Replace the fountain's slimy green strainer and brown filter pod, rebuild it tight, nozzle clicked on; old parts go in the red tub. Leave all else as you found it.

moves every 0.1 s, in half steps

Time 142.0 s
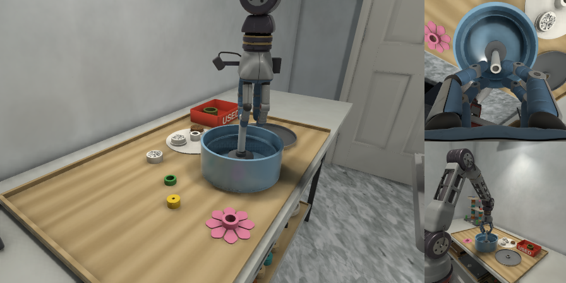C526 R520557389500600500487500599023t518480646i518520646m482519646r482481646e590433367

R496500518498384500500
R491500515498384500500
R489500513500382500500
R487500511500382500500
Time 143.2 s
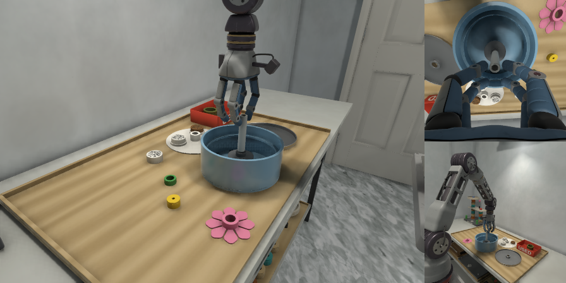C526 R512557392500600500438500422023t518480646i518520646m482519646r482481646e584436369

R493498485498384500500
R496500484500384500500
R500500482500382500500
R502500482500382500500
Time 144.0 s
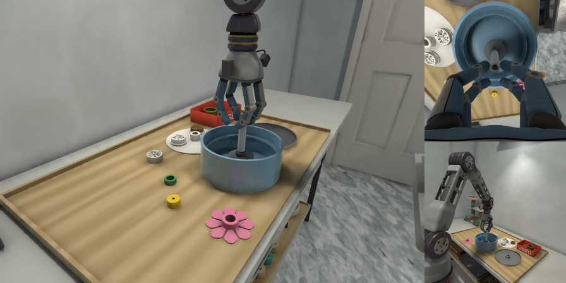C526 R513556386500600500573500431016t518484646i518516646m482516646r482484646e585436367

Rt500504500i500495500m500496500r500503500
Rt500499500i500499500r500503501
R500500500i500500499m500496501r500503501
Rm500496501r500504501
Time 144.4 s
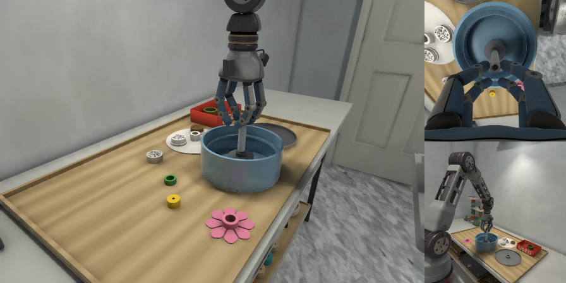C526 R513556386500600500574500433016t518484647i518516647m482512647r482487647e585435367

R500500500500504500500t500503499i500495498m500498499r500502499
R498500500502510500500t500508497i500488496m500493496r500508496
R496500502502528500500t500512496i500482494m500487493r500514493
R495500507500548500500t500513495i500481492m500487493r500514493
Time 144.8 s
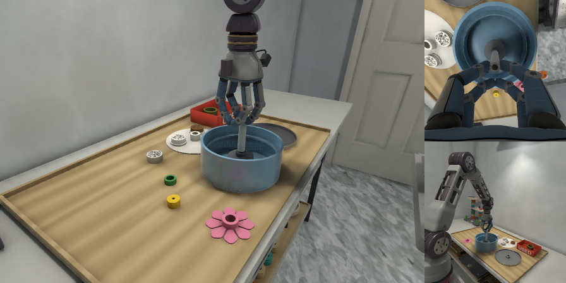C526 R512556386500600500564500424012t518486646i518514646m482506644r482494644e585436367

R493500511500576500500
R493500515500600500500i500481492
R496500518500614500500
R500500518500618500500
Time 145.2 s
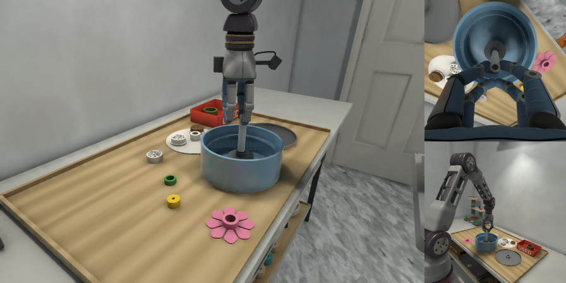C526 R511556389500600500501500400011t518486646i518514646m482505643r482494644e584436368

R504500518500620500500
R508500517502620500500
R511500515502618500500
R513500513500618500500
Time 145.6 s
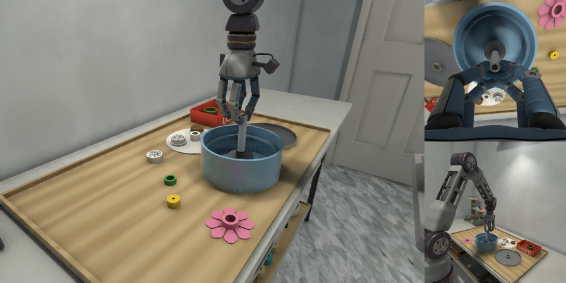C526 R513556392500600500427500432011t518486646i518513646m482505643r482494644e584436369

R517500508500618500500
R518500504500618500500
R518500502500618500500
R518500498500620500500
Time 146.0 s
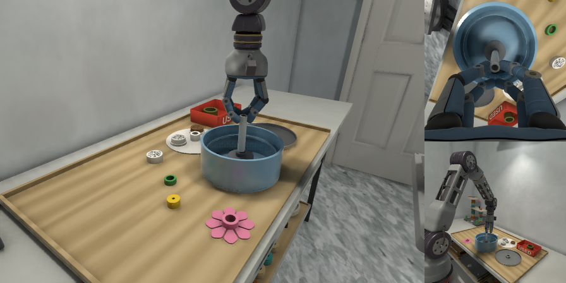C526 R516556393499600500400499497011t518486646i518513646m482505643r482494644e586435370

R518500494500618500500
R517500490500618500500
R515502487500618500500
R513500485500620498500
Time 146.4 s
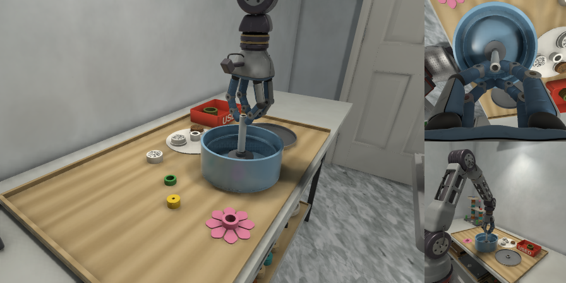C526 R520557392499600500438499578011t518487646i518514646m482505643r482494644e589434369

R508500483500618498500
R504502482500618500500
R500500480500618500500
R496500480500618500500
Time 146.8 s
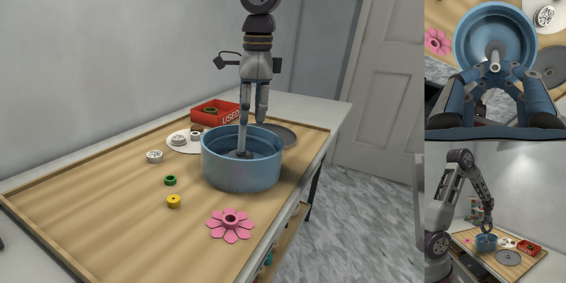C526 R521557388500600500515500599011t518487646i518514646m482505643r482494644e590433367

R492502481500618500500
R490502483500618500500
R487502485500618500500
R483500490500618500500
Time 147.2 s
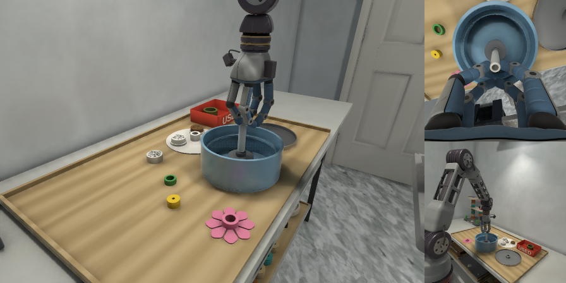C526 R519557385500600500583500556011t518487646i518514646m482505643r482494644e589433366

R483500494500606500500
R485502495500588500500t500509496i500484493m500492496r500508496
R490500499500556500500t500504499i500494498m500497499r500503499
R494500501500528500500t500499500i500500501m500501500r500499500
